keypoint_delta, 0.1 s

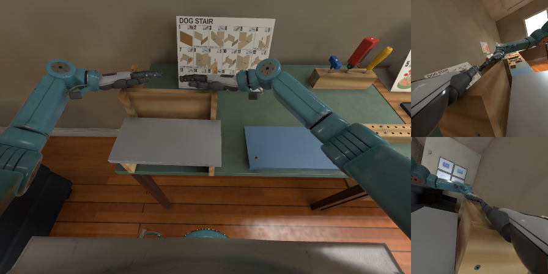R -12 407 413, -55 81 -21, -77 -40 49, 29, tips 55 104 74, 27 143 97, 4 153 103. L -213 407 429, 57 81 -15, -71 40 -58, 29, tips 55 -104 74, 26 -143 97, 4 -153 102. Base. Camera 1369, 0 83 56, 100 0 0

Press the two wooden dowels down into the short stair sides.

R502483498496498496490493501t500500500i500500500m500500500 L499482498504499496508493502t500500500m500500501
